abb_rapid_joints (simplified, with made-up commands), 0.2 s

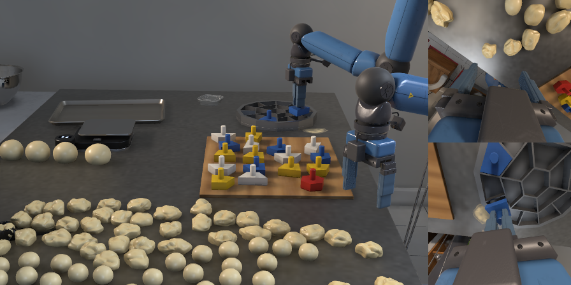R joints 67 5 103 0 -108 -56, 226 -567 82, 0 0 -100, -20 -98 0, 14. L joints -4 27 78 0 -105 4, 591 178 122, 0 0 -100, 0 -100 0, 94. Torso joints 721. Base. Camera 1429 1078 644, -45 -83 -33, -88 47 0
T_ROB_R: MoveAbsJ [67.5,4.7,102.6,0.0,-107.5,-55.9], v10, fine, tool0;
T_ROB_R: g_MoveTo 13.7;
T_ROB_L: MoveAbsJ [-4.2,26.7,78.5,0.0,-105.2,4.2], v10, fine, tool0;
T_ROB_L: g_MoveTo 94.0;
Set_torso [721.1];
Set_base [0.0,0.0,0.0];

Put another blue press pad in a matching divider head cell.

T_ROB_R: MoveAbsJ [67.3,4.5,101.5,0.0,-106.1,-55.6], v40, fine, tool0;
T_ROB_R: g_MoveTo 6.6;
Set_base [0.1,0.1,0.0];
